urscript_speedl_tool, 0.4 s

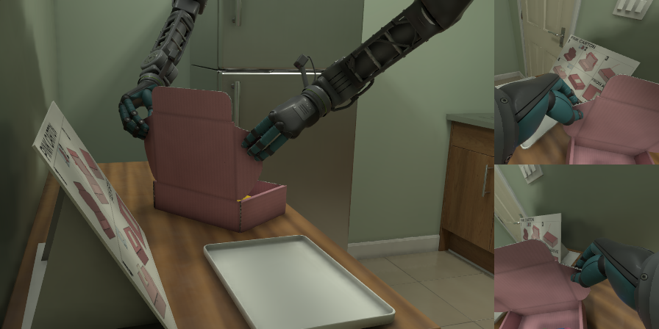R -216 179 1124, 43 67 -61, -82 0 -57, 0, tips 15 42 124, 19 54 125, 5 54 124, -13 53 122. L 9 182 953, -71 67 20, 27 0 96, 0, tips 15 -38 124, 21 -51 124, 3 -50 125, -13 -49 122. Base. Camera 365, 0 23 97, 100 -2 0

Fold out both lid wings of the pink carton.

speedl(in_tool([0.002, -0.024, 0.004, -0.53, 0.00, 0.48]), a=5) # right
rq_move(255) # right
set_thumb([0.000, 0.000, 0.000]) # right
set_index([0.000, 0.000, 0.000]) # right
set_middle([0.000, 0.000, 0.000]) # right
set_ring([0.000, 0.000, 0.000]) # right
speedl(in_tool([0.000, 0.024, 0.003, 0.53, -0.01, -0.49]), a=5) # left
rq_move(255) # left
set_thumb([0.000, 0.000, 0.000]) # left
set_index([0.000, 0.000, 0.000]) # left
set_middle([0.000, 0.000, 0.000]) # left
set_ring([0.000, 0.000, 0.000]) # left
set_base([0.000, 0.000, 0.000])
